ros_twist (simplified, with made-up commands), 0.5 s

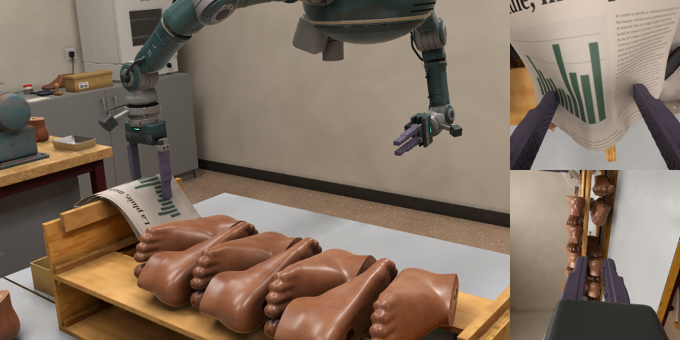R 20 -158 177, 1 99 -17, 0 -17 -99, 16. L 211 480 211, 0 0 -100, 100 1 0, 80. Camera -797 1253 585, 66 -70 -27, -74 -67 -7

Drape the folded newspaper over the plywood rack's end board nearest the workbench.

right_twist: {linear: {x: 0.000, y: 0.000, z: 0.000}, angular: {x: 0.00, y: 0.00, z: 0.00}}
right_gripper: {position: 0.016}
left_twist: {linear: {x: 0.000, y: -0.092, z: 0.155}, angular: {x: 0.00, y: 0.00, z: 0.00}}
left_gripper: {position: 0.080}
